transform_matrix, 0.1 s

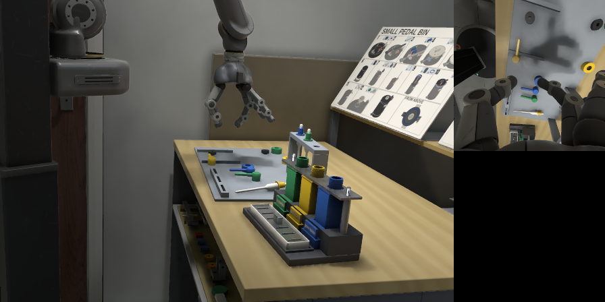R 513 -61 971, 0 0 -100, 94 -35 0, 40, tips 0 -37 176, 30 124 158, 0 26 177, -30 122 159. Base. Camera -450 -1146 1234, 64 73 -24, 76 -65 6
matrix: 0.353 0.936 -0.001 0.513 0.936 -0.353 -0.004 -0.061 -0.004 0.001 -1.000 0.971; gripper: 0.040; thumb: 0.000 -0.037 0.176; index: 0.030 0.124 0.158; middle: 0.000 0.026 0.177; ring: -0.030 0.122 0.159
base: 0.000 0.000 0.000

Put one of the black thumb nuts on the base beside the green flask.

matrix: 0.345 0.939 -0.001 0.532 0.939 -0.345 -0.004 -0.005 -0.004 0.001 -1.000 0.964; gripper: 0.039; thumb: 0.000 -0.034 0.176; index: 0.030 0.125 0.157; middle: 0.000 0.030 0.178; ring: -0.030 0.125 0.157
